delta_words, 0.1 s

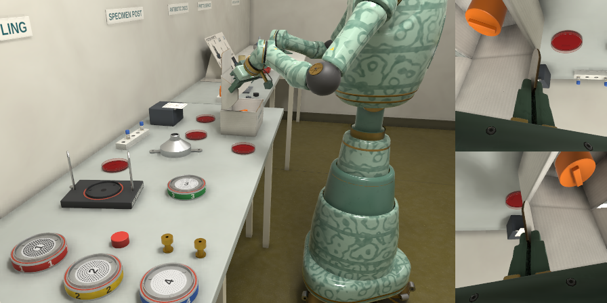R 73 330 1613, -69 70 -20, 29 0 -96, 3. L 16 330 1380, -51 70 49, -70 0 -72, 3. Base. Camera 523, 0 39 92, 100 1 0

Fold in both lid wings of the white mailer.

R right 2 down 3 near 15 cw 14 open 1 L right 7 down 1 away 12 tipaway 1 ccw 14 open 1 B500500500
